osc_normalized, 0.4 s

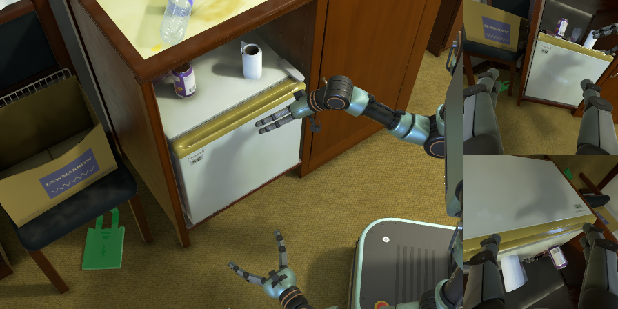R 538 -252 646, 71 -10 -70, 43 84 33, 126, tips 0 -75 146, 12 74 147, -12 74 147. L 530 137 546, 69 -72 -7, -69 -69 22, 126, tips 0 75 145, 12 -74 147, -12 -74 147. Camera 397 785 1937, 15 -56 -82, -98 -20 -5

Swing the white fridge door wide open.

[0.293, 0.050, 0.063, -0.006, 0.090, -0.074, -1.00, 0.000, 0.000, 0.000, 0.000, 0.000, 0.000, 0.000, 0.000, 0.000, 0.000, 0.000, 0.000, 0.000, 0.000, 0.000, -1.00, 0.000, 0.000, 0.000, 0.000, 0.000, 0.000, 0.000, 0.000, 0.000]
